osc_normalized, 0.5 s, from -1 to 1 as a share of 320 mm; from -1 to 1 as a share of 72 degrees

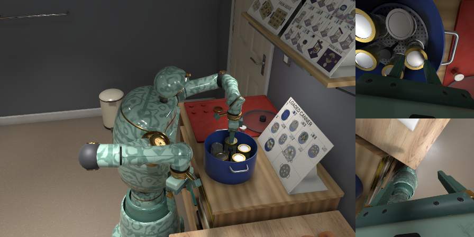R 229 -419 195, 0 0 -100, -48 -88 0, 110. L 440 64 132, -1 0 -100, 3 100 0, 46. Base. Camera 319 -1267 1100, -9 83 -54, 99 10 -1

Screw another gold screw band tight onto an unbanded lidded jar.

[0.000, 0.000, 0.000, 0.000, 0.000, 0.000, -1.00, -0.001, -0.002, 0.002, 0.010, 0.000, 0.809, 0.15, 0.000, 0.000, 0.000]
